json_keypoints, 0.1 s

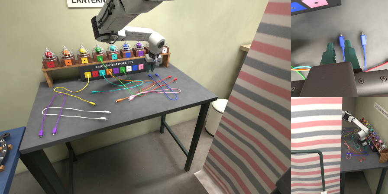R 846 -220 878, 38 0 -93, 0 -100 0, 22. Base. Camera -33 187 1309, 76 -33 -56, -39 -92 1
{"arm": {"points": [801.1, -220.1, 989.6, 846.2, -198.6, 878.5, 846.2, -240.4, 878.3]}, "base": [0.0, 0.0, 0.000]}

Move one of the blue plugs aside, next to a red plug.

{"arm": {"points": [801.2, -223.1, 984.9, 846.4, -202.1, 873.8, 846.4, -243.9, 873.7]}, "base": [0.1, -0.1, 0.000]}
